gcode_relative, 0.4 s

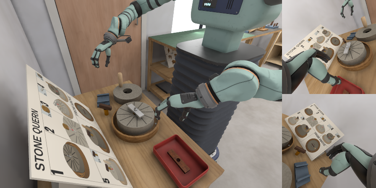R 517 -202 981, 24 15 -96, 90 34 27, 40, tips 13 13 104, 18 66 105, 4 65 105. L 437 195 947, 8 -23 -97, -84 51 -19, 62, tips 13 -2 105, 18 -77 105, 4 -77 105. Base. Camera 681 425 1262, -42 -70 -58, -86 51 1

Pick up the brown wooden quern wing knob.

T1 G91 G1 X9.6 Y-41.0 Z10.5 A-2.1 B-2.7 C3.4 S39.4
T2 G91 G1 X-8.7 Y-91.7 Z5.5 A0.2 B-2.8 C-10.7 S62.1
